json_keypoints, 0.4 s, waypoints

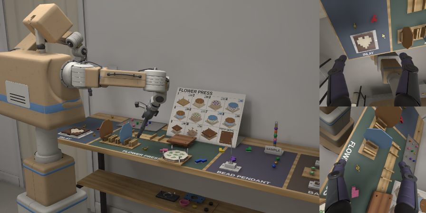R 402 -253 135, 8 60 -79, 78 46 43, 126, tips 0 -75 146, 0 74 147. L 370 176 261, 0 0 -100, 0 -100 0, 126, tips 0 75 146, 0 -74 147. Base. Camera -870 -1413 692, 75 61 -26, 63 -78 -1
{"right": {"points": [392.7, -325.2, 229.8, 345.5, -286.7, 103.2, 458.8, -218.9, 165.9], "thumb": [0.0, -74.8, 146.2], "index": [0.0, 73.6, 146.8]}, "left": {"points": [369.9, 176.0, 380.9, 369.8, 103.2, 260.7, 369.7, 249.3, 261.0], "thumb": [0.0, 74.6, 146.0], "index": [0.0, -74.1, 146.5]}, "base": [0.0, 0.0, 0.000]}

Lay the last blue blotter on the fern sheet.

{"right": {"points": [415.8, -249.5, 201.4, 330.2, -170.9, 122.4, 473.6, -143.7, 129.2], "thumb": [0.0, -74.9, 146.3], "index": [0.0, 73.6, 146.9]}, "left": {"points": [370.0, 176.4, 380.7, 369.8, 103.4, 260.7, 369.8, 249.5, 260.7]}}
